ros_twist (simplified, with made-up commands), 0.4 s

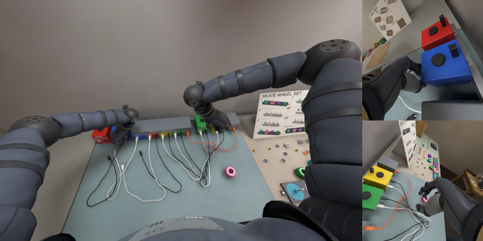R 437 -199 233, 6 -2 -100, -23 -97 0, 25, tips 15 27 125, 24 67 125, 6 67 125, -10 41 66, -22 40 59. L 539 294 46, 1 1 -100, 33 -94 -1, 5, tips 13 -38 124, 25 -57 126, 6 -58 126, -10 -43 56, -22 -41 51. Base. Head -7 50. Camera 123 -9 680, 64 -8 -76, -12 -99 0

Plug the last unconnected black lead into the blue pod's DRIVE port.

right_twist: {linear: {x: -0.011, y: -0.001, z: 0.005}, angular: {x: 0.00, y: -0.01, z: 0.00}}
right_gripper: {position: 0.025}
right_thumb: {thumb_x: 0.000, thumb_y: 0.000, thumb_z: 0.000}
right_index: {index_x: 0.000, index_y: 0.000, index_z: 0.000}
right_middle: {middle_x: 0.000, middle_y: 0.000, middle_z: 0.000}
right_ring: {ring_x: 0.000, ring_y: 0.000, ring_z: 0.000}
right_little: {little_x: 0.000, little_y: 0.000, little_z: 0.000}
left_twist: {linear: {x: 0.023, y: -0.007, z: -0.005}, angular: {x: 0.01, y: 0.01, z: 0.13}}
left_gripper: {position: 0.000}
left_thumb: {thumb_x: 0.000, thumb_y: 0.000, thumb_z: 0.000}
left_index: {index_x: 0.000, index_y: 0.000, index_z: 0.000}
left_middle: {middle_x: 0.000, middle_y: 0.000, middle_z: 0.000}
left_ring: {ring_x: 0.000, ring_y: 0.000, ring_z: 0.000}
left_little: {little_x: 0.000, little_y: 0.000, little_z: 0.000}
cmd_vel: {linear: {x: 0.000, y: 0.000}, angular: {z: 0.002}}
head: {pan: 0.00, tilt: 0.00}
